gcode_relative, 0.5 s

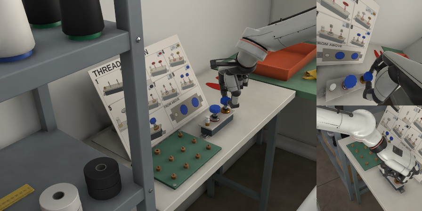R 538 -89 69, 1 0 -100, 78 -63 1, 16, tips 21 40 154, 25 91 156, 9 64 89, -14 61 79, -31 59 72. Base. Camera -41 831 656, 62 -62 -48, -72 -69 -5

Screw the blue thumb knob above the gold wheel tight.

G91 G1 X0.6 Y-0.3 Z5.0 A0.0 B0.0 C0.0 S20.4
M100 (thumb) -8.2 -18.9 5.5
M100 (index) -2.4 15.9 5.1
